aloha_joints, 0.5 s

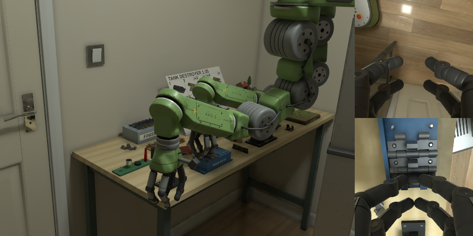R joints -46 -8 50 64 130 135 11, 374 106 71, 0 0 -100, -96 27 0, 12, tips 18 -14 146, 18 13 146, -18 8 145, -18 -8 145. L joints 60 -18 71 59 59 -147 -96, 283 544 135, 0 0 -100, 10 100 0, 29, tips 18 22 146, 18 -23 147, -18 -22 146, -18 22 146. Torso joints 752. Base. Camera -132 1305 658, 43 -84 -33, -88 -47 3
[1.043, -0.316, 1.245, 1.024, 1.030, -2.558, -1.681, 0.23, 0.018, 0.022, 0.146, 0.018, -0.023, 0.147, -0.018, -0.022, 0.146, -0.018, 0.022, 0.146, -0.797, -0.133, 0.872, 1.117, 2.270, 2.354, 0.198, 0.09, 0.018, -0.014, 0.146, 0.018, 0.013, 0.146, -0.018, 0.008, 0.145, -0.018, -0.008, 0.145, 0.752, 0.000, 0.000, 0.000]

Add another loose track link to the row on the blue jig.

[1.042, -0.318, 1.247, 1.026, 1.030, -2.559, -1.679, 0.23, 0.018, 0.021, 0.146, 0.018, -0.022, 0.147, -0.018, -0.022, 0.146, -0.018, 0.022, 0.146, -0.663, -0.333, 1.192, 1.098, 2.103, 2.568, -0.242, 0.23, 0.018, -0.023, 0.146, 0.018, 0.022, 0.146, -0.018, 0.022, 0.146, -0.018, -0.022, 0.146, 0.752, 0.000, 0.000, 0.000]
